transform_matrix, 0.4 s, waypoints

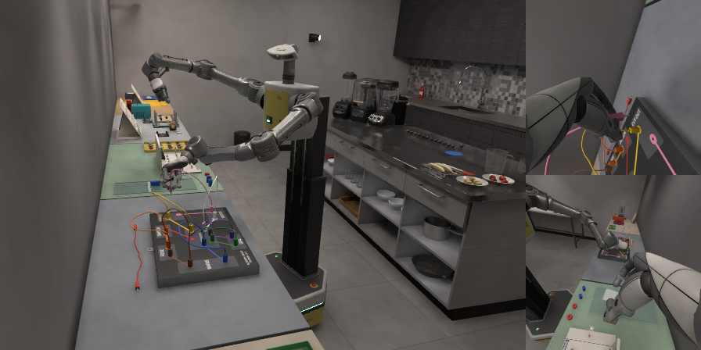R 554 -431 422, -41 20 -89, 42 91 1, 14, tips 16 29 122, 18 73 123, 7 47 80, -11 44 71. L 765 145 141, 29 57 -77, -93 37 -7, 1, tips 18 -39 122, 19 -62 123, 7 -49 68, -11 -47 60. Base. Camera 1321 1700 759, -52 -79 -32, -84 54 4
right matrix: -0.810 0.421 -0.408 0.554 0.373 0.907 0.195 -0.431 0.452 0.006 -0.892 0.422; gripper: 0.014; thumb: 0.016 0.029 0.122; index: 0.018 0.073 0.123; middle: 0.007 0.047 0.080; ring: -0.011 0.044 0.071
left matrix: -0.247 -0.926 0.285 0.765 -0.731 0.371 0.572 0.145 -0.636 -0.068 -0.769 0.141; gripper: 0.001; thumb: 0.018 -0.039 0.122; index: 0.019 -0.062 0.123; middle: 0.007 -0.049 0.068; ring: -0.011 -0.047 0.060
base: 0.000 0.000 0.000

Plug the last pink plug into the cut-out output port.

right matrix: -0.810 0.421 -0.408 0.553 0.373 0.907 0.194 -0.430 0.452 0.005 -0.892 0.422; index: 0.017 0.073 0.123; middle: 0.006 0.047 0.081; ring: -0.011 0.043 0.071
left matrix: -0.245 -0.873 0.422 0.755 -0.557 0.483 0.676 0.198 -0.794 -0.070 -0.604 0.093; gripper: 0.000; thumb: 0.021 -0.068 0.106; index: 0.026 -0.034 0.103
